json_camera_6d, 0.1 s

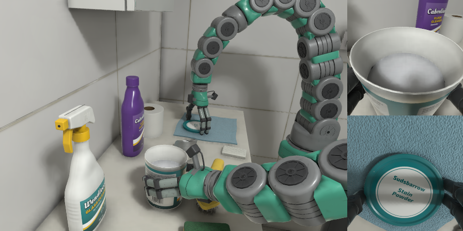R 91 38 1027, -5 92 38, 46 36 -81, 103, tips 0 -62 145, 12 58 147, -12 58 147. L -20 146 618, -67 5 74, 72 -24 66, 87, tips 0 53 146, 12 -51 147, -12 -51 147. Camera 442, 5 -92 -38
{"right": {"position": [0.091, 0.038, 1.027], "rotation": [0.888, -0.131, 0.440, 0.456, 0.361, -0.813], "gripper": 0.103, "thumb": [0.000, -0.062, 0.145], "index": [0.012, 0.058, 0.147], "middle": [-0.012, 0.058, 0.147]}, "left": {"position": [-0.020, 0.146, 0.618], "rotation": [-0.206, -0.971, -0.124, 0.715, -0.236, 0.658], "gripper": 0.087, "thumb": [0.000, 0.053, 0.146], "index": [0.012, -0.051, 0.147], "middle": [-0.012, -0.051, 0.147]}}

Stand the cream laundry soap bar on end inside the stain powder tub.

{"right": {"position": [0.091, 0.040, 1.028], "rotation": [0.888, -0.130, 0.440, 0.456, 0.362, -0.813], "gripper": 0.088, "thumb": [0.000, -0.032, 0.145], "index": [0.012, 0.034, 0.147], "middle": [-0.012, 0.035, 0.147]}, "left": {"position": [-0.020, 0.145, 0.618], "rotation": [-0.206, -0.971, -0.124, 0.715, -0.236, 0.658], "gripper": 0.073, "thumb": [0.000, 0.042, 0.146], "index": [0.012, -0.041, 0.147], "middle": [-0.012, -0.042, 0.147]}}
